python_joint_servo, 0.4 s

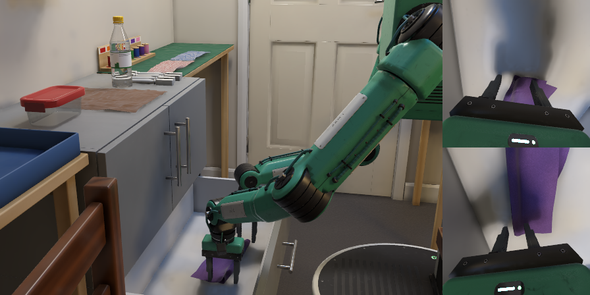R joints 12 -1 -27 71 4 -82 115, 504 -81 342, 0 -1 -100, 100 1 0, 35. L joints 38 19 -78 63 47 -64 -40, 534 122 322, 0 0 -100, 100 0 0, 64. Torso joints 448. Base. Camera 258 1330 1127, 21 -92 -32, -97 -23 0
right.servo_j([0.215, -0.015, -0.463, 1.235, 0.077, -1.434, 2.009])
right.gripper.move(0.035)
left.servo_j([0.664, 0.328, -1.362, 1.103, 0.823, -1.109, -0.706])
left.gripper.move(0.064)
torso.move(0.448)
base.move(0.000, 0.000, 0.000)

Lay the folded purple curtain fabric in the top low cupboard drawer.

right.servo_j([0.202, -0.012, -0.464, 1.254, 0.074, -1.440, 2.011])
left.servo_j([0.664, 0.326, -1.362, 1.098, 0.826, -1.109, -0.709])
